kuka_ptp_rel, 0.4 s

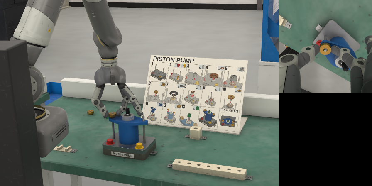R joints 50 22 34 128 -32 42 51, 449 -137 151, 0 0 -100, 46 -89 0, 25, tips 0 -25 176, 30 98 176, 0 23 178, -30 97 176. Torso joints 842. Base. Camera -1073 -658 745, 92 25 -31, 25 -97 -4

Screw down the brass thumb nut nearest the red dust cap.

PTP_REL {A1 5.56, A2 0.97, A3 6.45, A4 -0.10, A5 -4.12, A6 1.65, A7 -30.57}
GRIP(31.6)
SET_thumb({thumb_x 0.0, thumb_y -9.0, thumb_z 1.3})
SET_middle({middle_x 0.0, middle_y 10.5, middle_z 2.4})
